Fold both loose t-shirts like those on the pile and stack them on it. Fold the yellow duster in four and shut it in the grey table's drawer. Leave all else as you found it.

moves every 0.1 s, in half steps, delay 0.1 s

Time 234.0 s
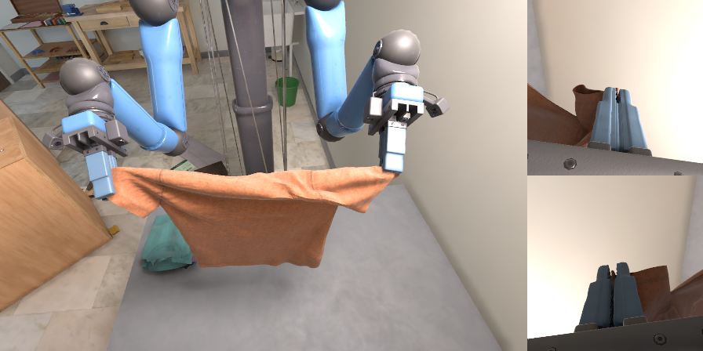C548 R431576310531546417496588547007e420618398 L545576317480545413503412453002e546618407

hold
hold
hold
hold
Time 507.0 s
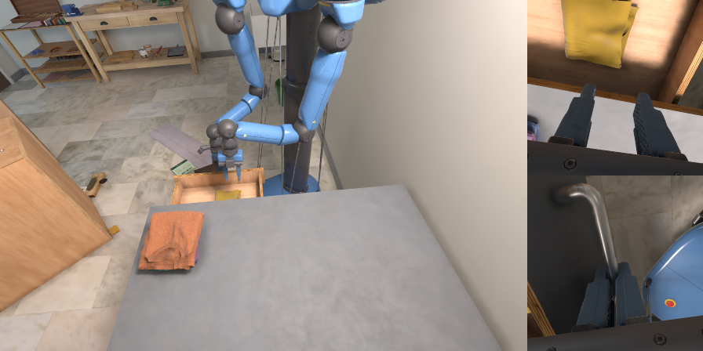C548 R429733463503591459495541591010e481657542 L456693423496598482600505504042e532659455

R507504481496508496500 L539486481497500500500
R508504479 L541490480496500498500
R507504478 L539490481496500498500
R507504478497508497500 L541490482497500500500
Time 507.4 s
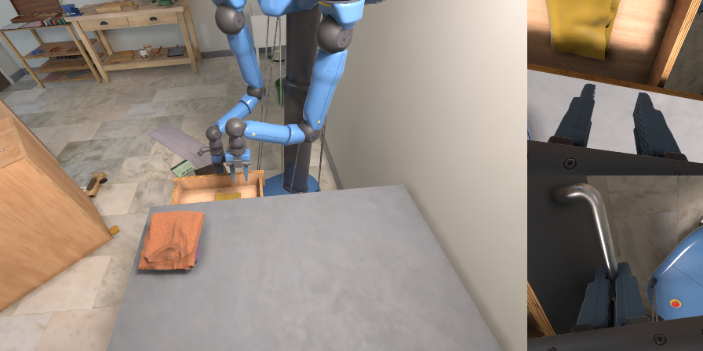C548 R430733459503591458495542590010e479657541 L464690419496598480600505504042e538660456

R508504476496508496500 L539492481497500500500
R508504474496510496500 L541492480496500498500
R509504471496510496500 L544492480496500498500
R507504469495508497500 L545494481497500500500
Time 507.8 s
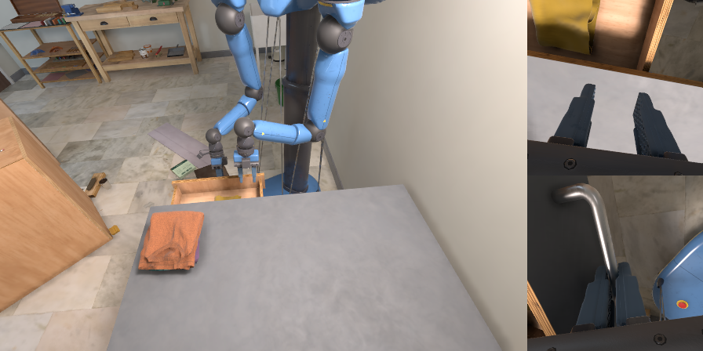C548 R430732453503589455496545589010e476658540 L474688414496597477600505504042e545661458

R507504466495508497500 L545494481497500500500
R508504464496508496500 L544494480494500500500
R508504464496508496500 L542494481
R508504464496508496500 L541494482497500500500
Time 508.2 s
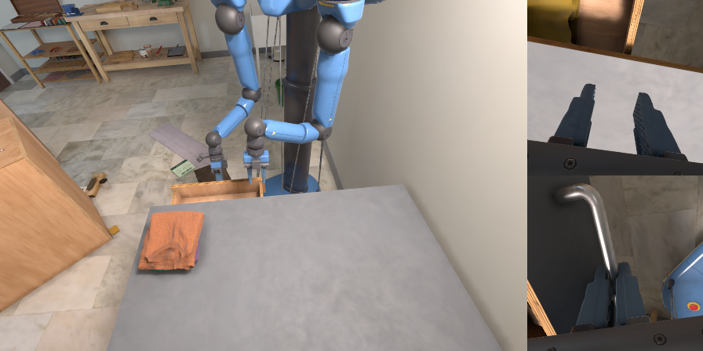C548 R430732446504588453495547588010e472659537 L483687411496597474600505503042e551661461

R508504461495508497500 L539494484497500500500
R506504459495508497500 L538496485496498498500
R508504461496508496500 L535496488
R506504459496508496500 L532496488497500500500
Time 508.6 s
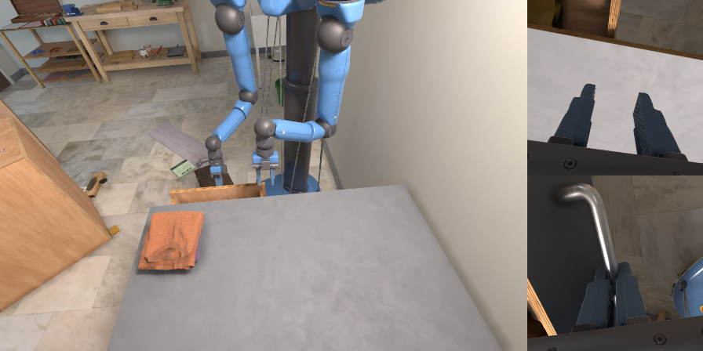C548 R431732438504586450495550586010e468660533 L491686408497596472600505504042e556661464

R508504458496508496500 L529496487
R508504455496508496500 L528498489497500500500
R508504455496508496500 L526498490497500500500
R507504454496508496500 L525496491497500500500
